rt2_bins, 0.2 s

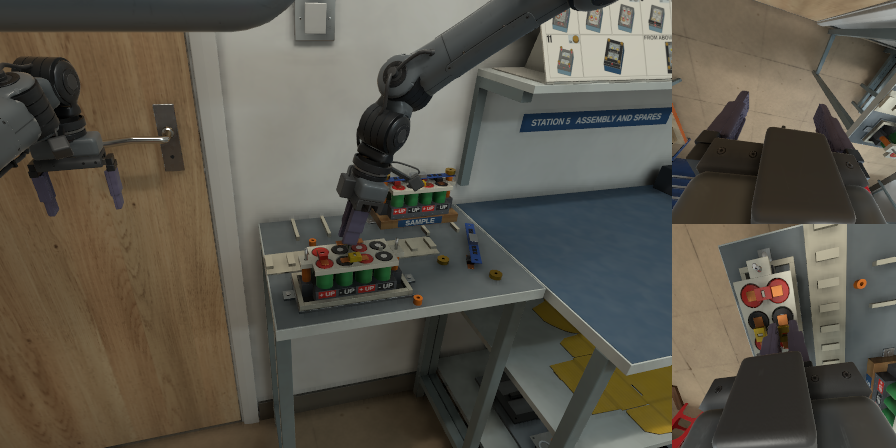R 288 -305 113, 1 26 -97, 100 -6 0, 15. L 418 146 174, 0 0 -100, 0 -100 0, 94. Base. Camera -325 -77 507, 83 -27 -49, -30 -95 2

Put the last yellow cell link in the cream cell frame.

0 128 128 120 128 128 128 254 128 128 128 128 128 128 0 128 128 128
